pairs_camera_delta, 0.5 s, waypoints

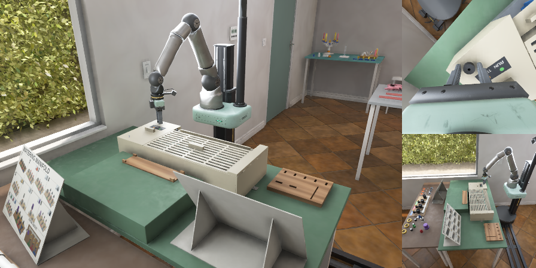R -223 -74 1574, 3 92 39, 31 37 -88, 38. Base. Camera 688, -2 -92 -40

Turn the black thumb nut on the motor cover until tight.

position x=+0 y=+0 z=+1 rotation rx=-0.1 ry=-1.2 rz=-0.5 grip=-18 | base forward=+0 left=+0 turn_left=+0.0
